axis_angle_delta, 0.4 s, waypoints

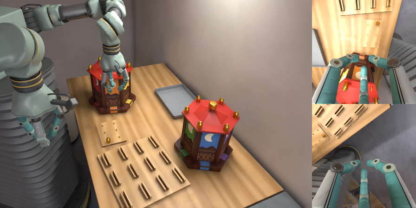R 481 -298 279, 0 0 -100, -40 -92 0, 17, tips 0 -17 146, 14 8 147, -14 9 146. L 490 85 197, -1 1 -100, -32 -95 -1, 27, tips 0 22 146, 19 -11 147, -19 -11 146. Base. Camera 849 -642 713, -20 78 -60, 96 28 4

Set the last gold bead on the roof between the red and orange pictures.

right position: -0.1 0.0 0.0; gripper: 1.7; thumb: 0.0 0.0 0.0; index: 0.0 0.0 0.0; middle: 0.0 0.0 0.0
left position: 1.4 -11.5 -12.7; rotation: -0.01 0.02 -1.00 28.9; gripper: 2.8; thumb: 0.0 0.0 0.0; index: 0.0 0.0 0.0; middle: -0.1 0.0 0.0
base: 0.0 0.0 0.0
